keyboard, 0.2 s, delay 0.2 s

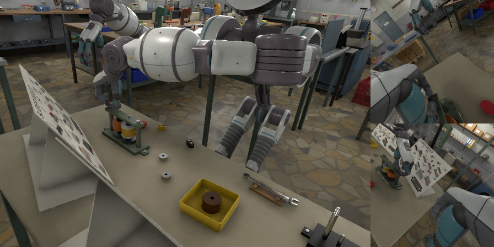R -396 312 1144, 0 100 0, -37 0 -93, 44, tips 21 26 153, 30 90 155, 6 90 154. L -253 402 850, 1 100 -1, 78 -2 -63, 6, tips 24 -39 133, 26 -77 136, 9 -54 92. Base. Camera 514, 3 47 88, 100 -7 0

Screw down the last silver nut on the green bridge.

L> d1 q12 x1
